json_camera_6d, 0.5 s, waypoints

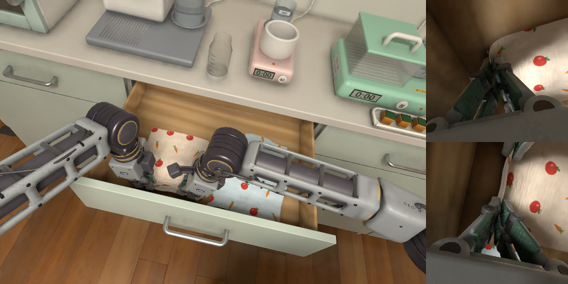R -65 126 677, -39 46 80, 19 -81 55, 3. L -178 103 676, 4 58 81, 19 -80 56, 3. Camera 1354, 13 -54 -83
{"right": {"position": [-0.065, 0.126, 0.677], "rotation": [-0.903, -0.364, -0.228, 0.188, -0.811, 0.554], "gripper": 0.003}, "left": {"position": [-0.178, 0.103, 0.676], "rotation": [-0.980, -0.133, 0.148, 0.194, -0.803, 0.564], "gripper": 0.003}}

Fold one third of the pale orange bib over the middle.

{"right": {"position": [-0.056, 0.089, 0.666], "rotation": [-0.886, -0.394, -0.244, 0.178, -0.776, 0.606], "gripper": 0.006}, "left": {"position": [-0.169, 0.066, 0.665], "rotation": [-0.985, -0.112, 0.130, 0.171, -0.707, 0.686], "gripper": 0.005}}
